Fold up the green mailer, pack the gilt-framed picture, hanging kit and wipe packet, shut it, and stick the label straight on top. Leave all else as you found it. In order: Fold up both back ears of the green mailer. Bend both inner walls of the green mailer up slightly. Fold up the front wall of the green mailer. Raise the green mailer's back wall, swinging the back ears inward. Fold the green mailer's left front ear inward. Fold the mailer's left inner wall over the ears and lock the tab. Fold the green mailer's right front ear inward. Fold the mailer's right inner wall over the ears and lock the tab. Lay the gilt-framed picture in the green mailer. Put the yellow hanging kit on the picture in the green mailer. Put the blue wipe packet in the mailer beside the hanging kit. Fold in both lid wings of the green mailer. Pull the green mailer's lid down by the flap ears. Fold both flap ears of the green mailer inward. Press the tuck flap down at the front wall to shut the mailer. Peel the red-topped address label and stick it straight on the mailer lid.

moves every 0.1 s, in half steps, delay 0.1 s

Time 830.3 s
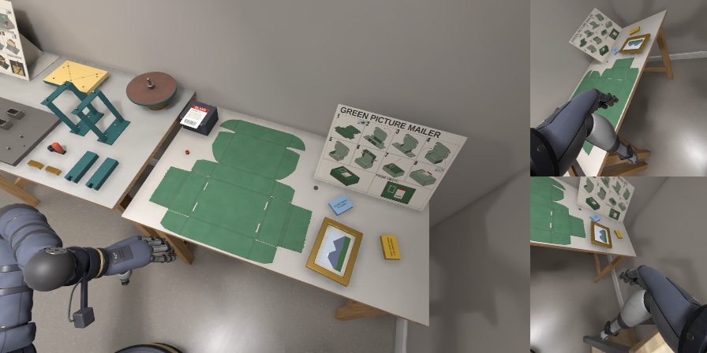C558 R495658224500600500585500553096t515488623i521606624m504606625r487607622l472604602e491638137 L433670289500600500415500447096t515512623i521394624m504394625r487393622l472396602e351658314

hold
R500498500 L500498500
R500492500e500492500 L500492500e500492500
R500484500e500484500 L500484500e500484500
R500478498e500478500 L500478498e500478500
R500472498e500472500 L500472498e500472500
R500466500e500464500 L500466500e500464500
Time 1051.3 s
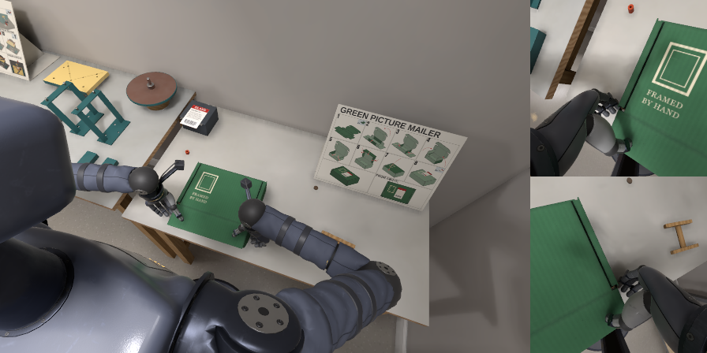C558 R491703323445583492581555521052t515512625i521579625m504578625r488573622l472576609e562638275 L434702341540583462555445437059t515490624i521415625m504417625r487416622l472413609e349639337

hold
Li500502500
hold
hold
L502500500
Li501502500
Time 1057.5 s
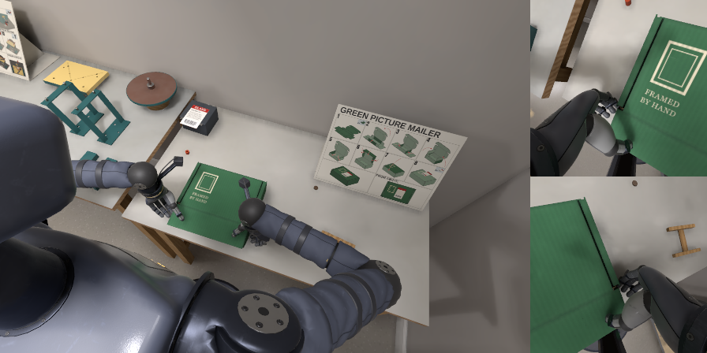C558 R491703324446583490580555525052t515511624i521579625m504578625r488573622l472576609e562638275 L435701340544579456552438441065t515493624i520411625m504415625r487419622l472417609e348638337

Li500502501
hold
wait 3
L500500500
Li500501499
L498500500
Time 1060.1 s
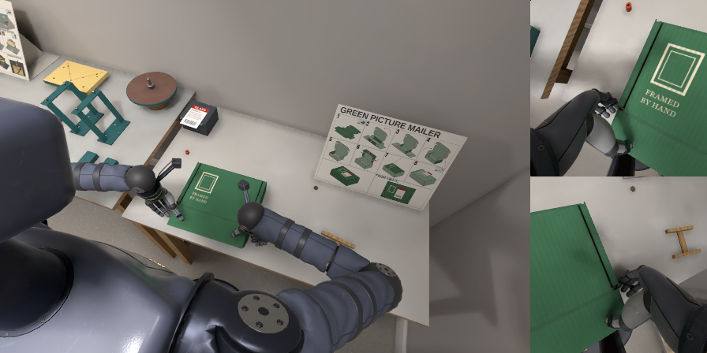C558 R491703324447585494581552528053t515510624i521579625m504578625r488573622l472576609e562638274 L435702341545580461551441438064t515493624i521412625m504415625r487419622l472417609e347638336

hold
L500500500
Li500500501
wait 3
R500502500500500498500 L498500500
R500502500499500496500
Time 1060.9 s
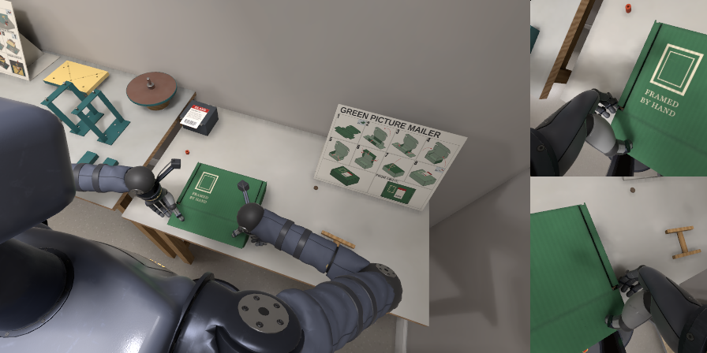C558 R492703324447585495581552528054t515510624i521579625m504578625r488573622l472576609e562639274 L435702340546580462551441437065t515493624i521411626m504415625r487419622l472417609e346638336

R498500500
R498500500499500496500
L498500500
R500500500499500496500
L498500500t500501500m500499500r500497500l500497500
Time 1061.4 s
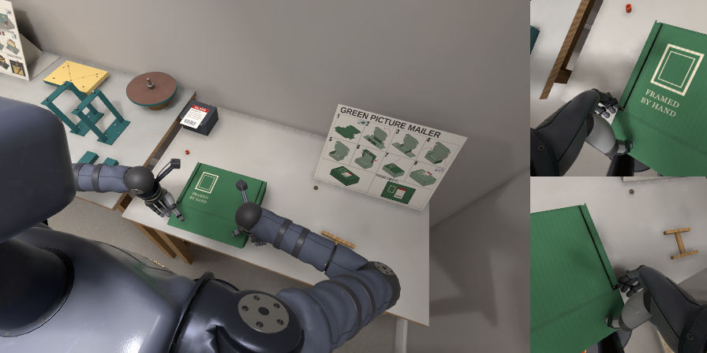C558 R492702324449586494582550528053t515510624i521579625m504578625r488573622l472576609e561639275 L435702341546580462551441437064t515493624i521412626m504415625r487419622l472417609e346638335

Lt500500501i500502499r500494500l500494500
hold
Lt500499500i500502500m500499500
hold
hold
R500500500
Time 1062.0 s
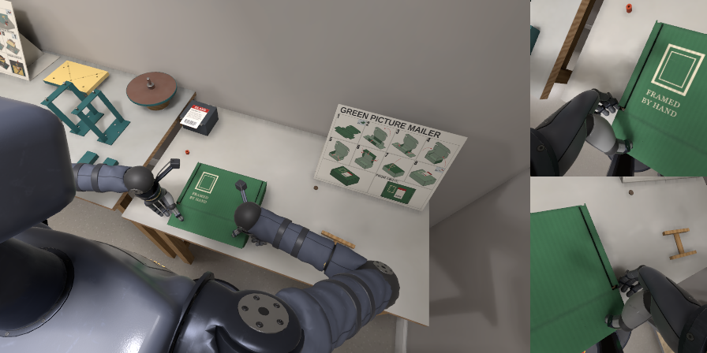C558 R492702324450587494582549528053t515510624i521579625m504578625r488573622l472576609e561639275 L435702341546580462551441437063t515492624i520414625m504414625r487413622l472411609e346638335

hold
hold
hold
hold
R500502500
R500504500
hold
R500506500
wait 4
R500504500500500500500
R500504498503500504500e506494497
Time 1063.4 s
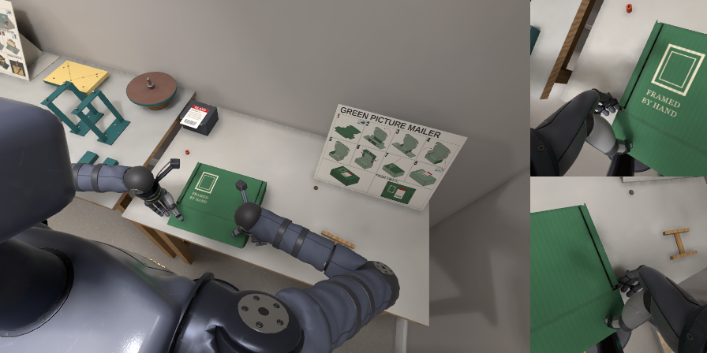C558 R492703324450586494582549528054t515509624i521578625m504578625r488573622l472576609e561639275 L435702341546580462551441437063t515492624i520414625m504414625r487413622l472411609e346638335

R500504498503500506500
R502502498501500506500
R502502498501500506500
R500502498503500504500 Li501500500
R500500500502500502500
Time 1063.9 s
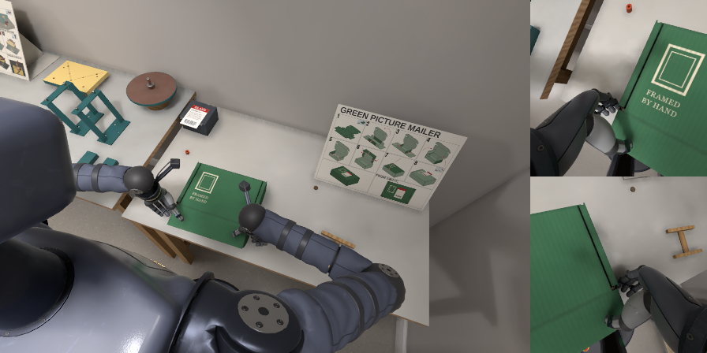C558 R492703323446584495580553528054t515510624i521578625m504578625r488573622l472576609e563638273 L435702341546580461551441437063t515492624i520414625m504414625r487413622l472411609e346638335

R500500500500500502500
hold
hold
hold
R500500498
R500498498
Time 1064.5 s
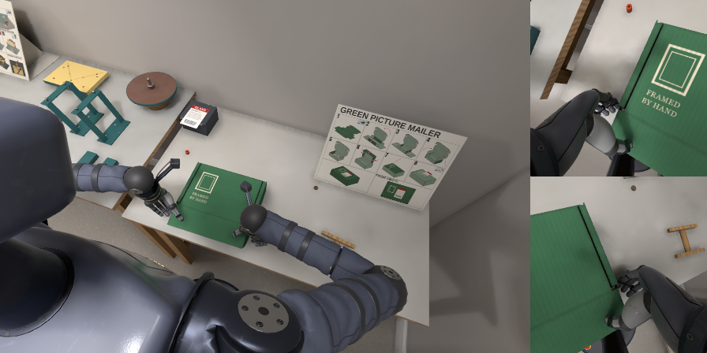C558 R492703323445583496579554529053t515510625i521579625m504578625r488573622l472576609e564637272 L435702341546580462551441437063t515492624i521414625m504414625r487413622l472411609e346638335

R500498498 L500500498
Li499500500
hold
hold
Li500501500
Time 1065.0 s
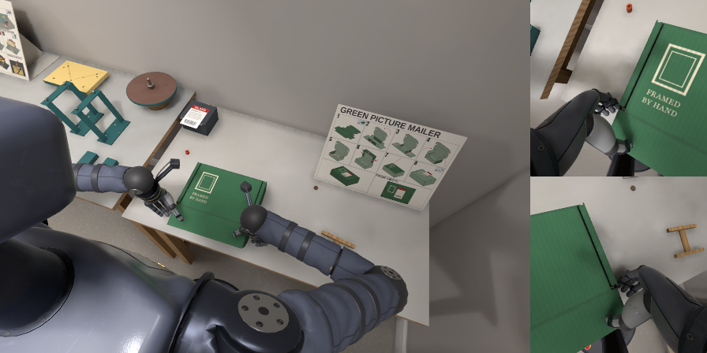C558 R492702323445583496579554529053t515511625i521579625m504578625r488573622l472576609e564637272 L434702340546580462551441437064t515492624i520413625m504414625r487413622l472411609e346638335

hold
hold
L502500500i501501500
hold
hold
hold
Li500501500
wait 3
R498500500
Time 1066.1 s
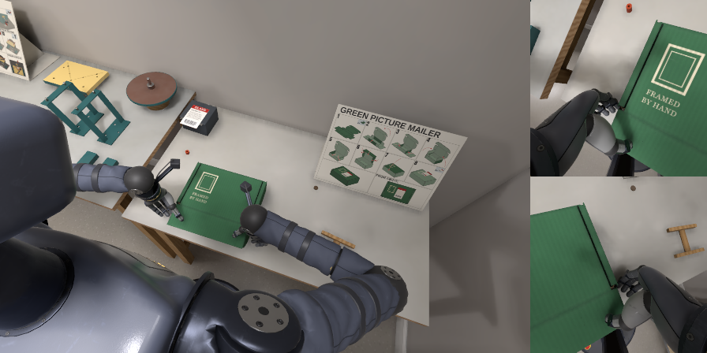C558 R492702323445583496579554529053t515511625i521579625m504578625r488573622l472576609e564637272 L435702340546580462551441437063t515492624i521414625m504414625r487413622l472411609e346638335

hold
hold
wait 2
L498500500
hold
hold
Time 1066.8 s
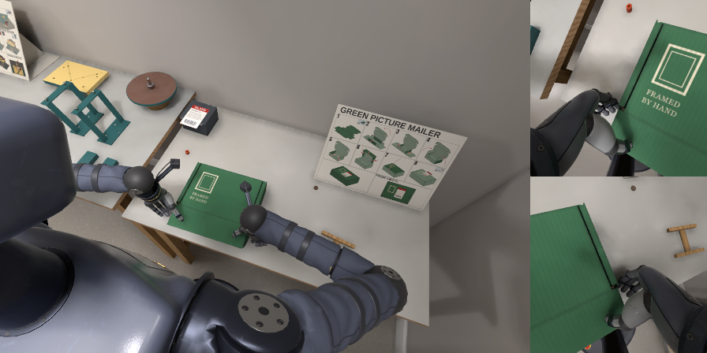C558 R492702323445583496579554529052t515512625i521579625m504578625r488573622l472576609e564637272 L434702340546580462551441437063t515492624i521414625m504414625r487413622l472411609e346638335

Li501502500
hold
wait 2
Li500501501
R500502500
hold
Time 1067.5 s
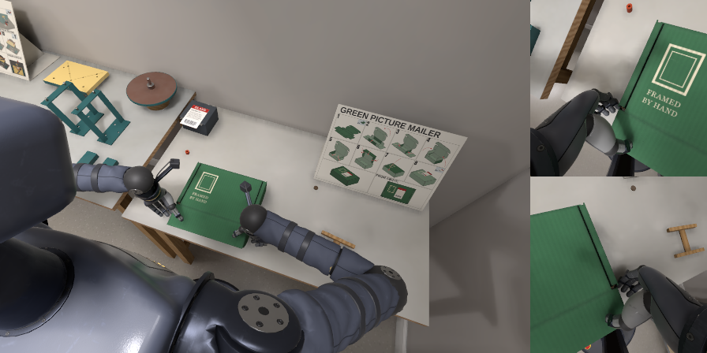C558 R492702323445583496579554529052t515512625i521579625m504578625r488573622l472576609e564637272 L434702340546580462551441437063t515492624i522414626m504414625r487413622l472411609e346638335

hold
R500504500
Li499501499
R500506498
R498506498
hold
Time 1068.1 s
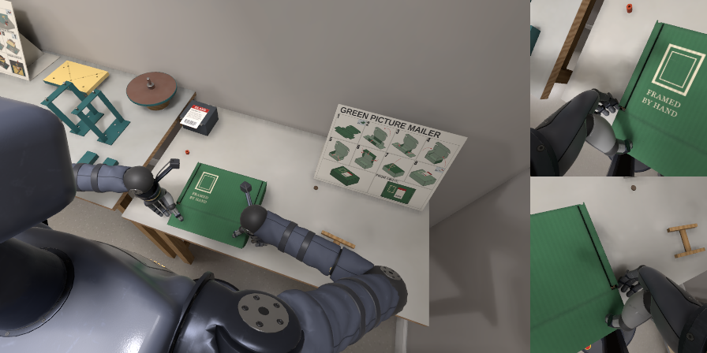C558 R492703323444583496579554529053t515511624i521579625m504578625r488573622l472576609e564637272 L434702340546580462551441437063t515492624i521415625m504414625r487413622l472411609e346638335

Li500500501
hold
hold
Li501501499
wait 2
L502500500
hold
L502500500
hold
L504500499
hold
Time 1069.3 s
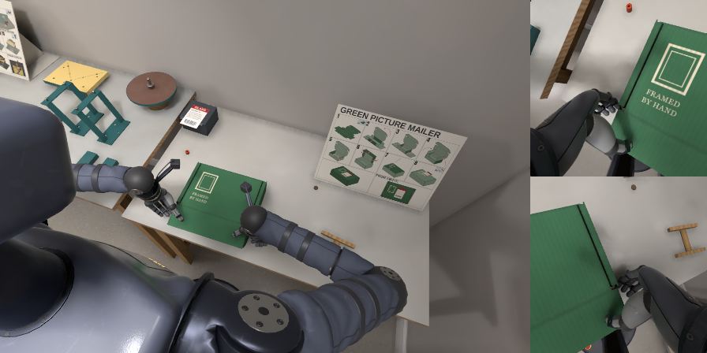C558 R492703323444583496579554529053t515511624i521579625m504578625r488573622l472576609e563638272 L435702340546580462551441437063t515492624i521414625m504414625r487413622l472411609e346638335

Li500501501
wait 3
R498504500500500500500
hold
R498506498500500502500
hold
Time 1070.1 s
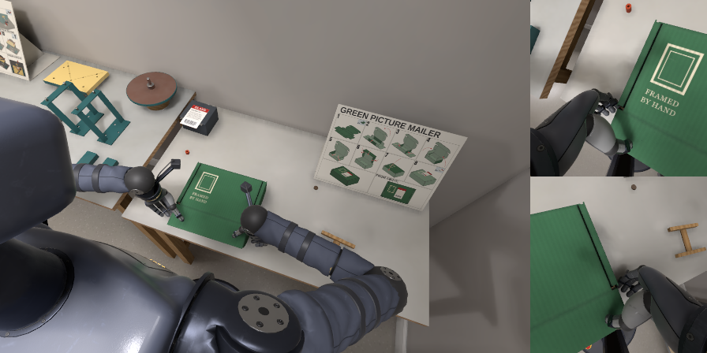C558 R492703323444583496579555529053t515511624i521579625m504578625r488573622l472576609e564638272 L435702340546580462551441437064t515492624i521414626m504414625r487413622l472411609e346638335

R496504501500500502500 Li500502500
R496504501502500502500
R496506501503500504500
hold
hold
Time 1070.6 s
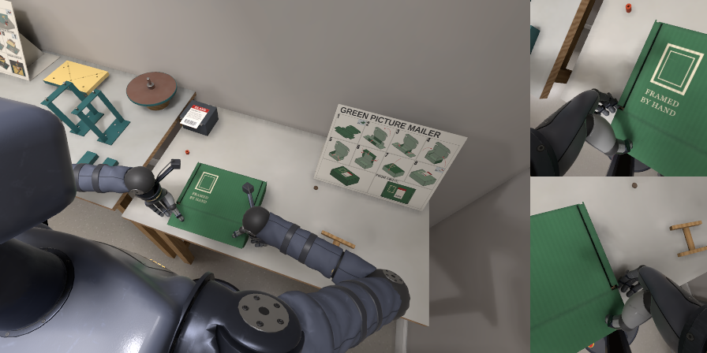C558 R491703323442581498577556529053t515510624i521579625m504578625r488573622l472576609e564637271 L435702340546580462551441437063t515492624i521414626m504414625r487413622l472411609e346638335

R494504501500498502500
hold
Li500502499
hold
hold
R496504499500500500500
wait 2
R498502500500500498500 Li501502501
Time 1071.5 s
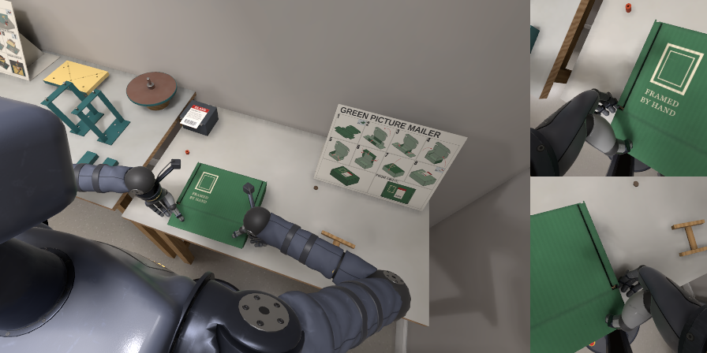C558 R491703323441580498576557530053t514511624i521579625m504578625r488573622l472576609e564637270 L435702340546580462551441437063t515492624i521414625m504414625r487413622l472411609e346638335

R498502500499500496500 L498500500
R498500500499500494500
R498500498497500494500 L498500502
R498500498497500494500t500501500
R500500500499500494500
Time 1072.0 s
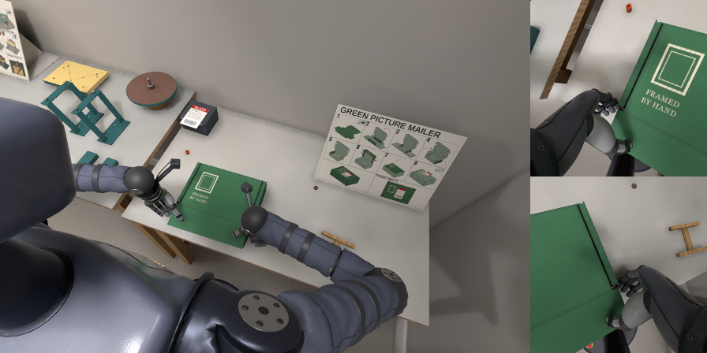C558 R491703323443582497578555529053t515511624i521579625m504578625r488573622l472576609e564638271 L435702341546580462551441437063t515492624i522415626m504414625r487413622l472411609e346638335

R500500500499498494500 L498500500i500501500
R500500500499498494500
R500500500499500496500 L498500500i499501500
hold
Li499500500
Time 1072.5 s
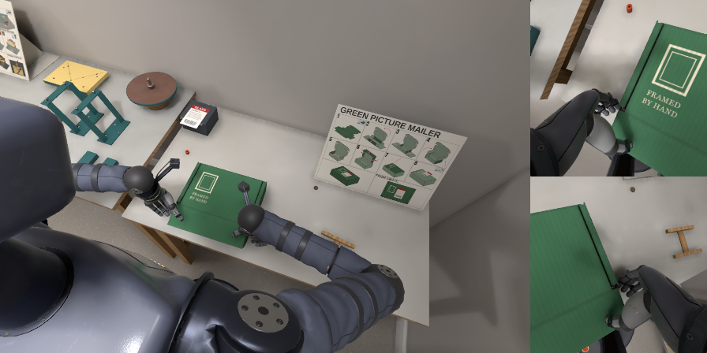C558 R492703323447585496580552529053t515511624i521579625m504578625r488573622l472576609e563638273 L434702341546580462551441437063t515492624i520415626m504414625r487413622l472411609e346638335

Li500499500
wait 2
R500502498498500500500 L500500500500500502500t500496500i500501500m500501500r500502500l500503500
R500504498496502499500 L500502500501500504500t501489500i500504500m500502500
R500504498494502499500 L500506500499500506500t500495500i500501500m500501500
R500506498494502499500i500503500m500504500r499509500l501507500 L498506500499500506500t500502500m500501500
R500506498494502499500 L498506500499500506500t500506500
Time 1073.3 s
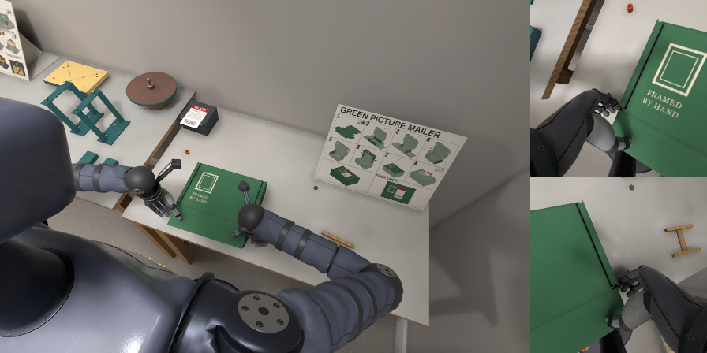C558 R492703323447584494581553526053t515510624i521578625m504578625r488574622l472576609e562639274 L434703341543582461553442438055t515486624i521416626m504415625r487415622l472414609e347639336

R500506498494502499500i500503500 L498506498499500506500t500505500
R500506498494502497500t500503500l499503500 L500506498501500506500t500502500e511500509
R500506498494502497500l499502500 L498506500501500506500i500501500
R500506498494504499500t499503500 L498506500499500506500
R500506498494504499500t499503500 L500506500499500506500t500499500
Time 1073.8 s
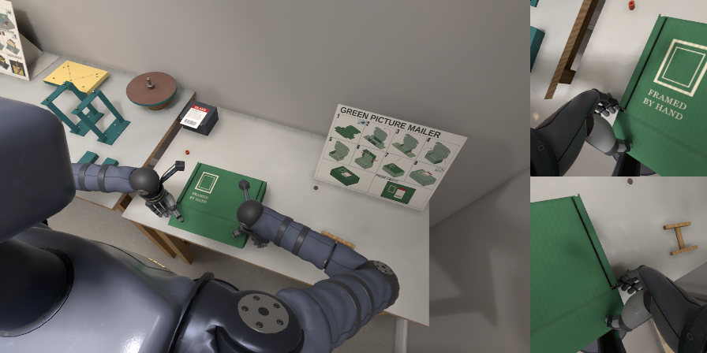C558 R492704322448585490582553522057t516510624i521582625m504582625r487582622l472584609e561639276 L433704341539583461555445438061t515492624i521416626m504416625r487415622l472414609e349639337

R500506498t499504500 L500506500501500506500t500498500
R500504498498500498500
Lt500497501
R500502500t499504500 Lt500496501
hold
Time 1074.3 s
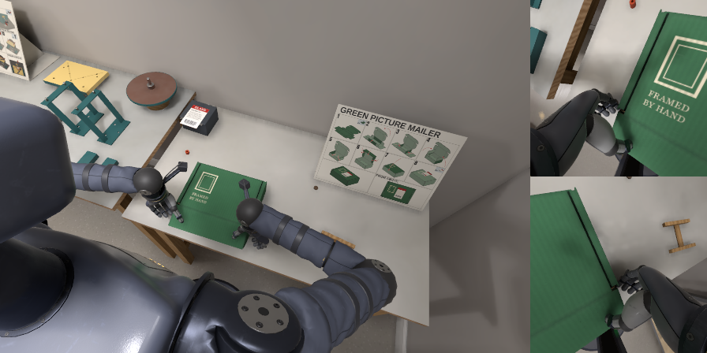C558 R491705322448584488582554519056t515511624i521582625m504582625r487582622l472584609e560640276 L433705340536585461557447438062t515493624i521416626m504416625r487415622l472414609e351640338

Rt499504500 Lt500495500
L500502500
R502500500507500493500 L498500500508500501500t501495500
R502496498518500483500t500504500 L496496501523498503500t501495500
R503492496525502477500 L494492499535498505500t501494500
